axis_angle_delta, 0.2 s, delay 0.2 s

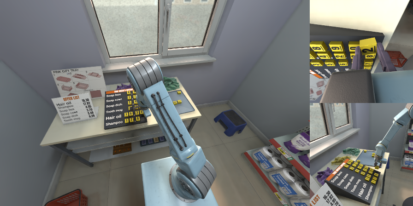R 539 141 87, 23 0 -97, -94 -25 -22, 32. Camera 18 168 732, 67 -14 -73, -21 -98 0

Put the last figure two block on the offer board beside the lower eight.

position: -1.6 2.5 -1.4; rotation: 0.24 -0.12 -0.96 13.9; gripper: 0.1
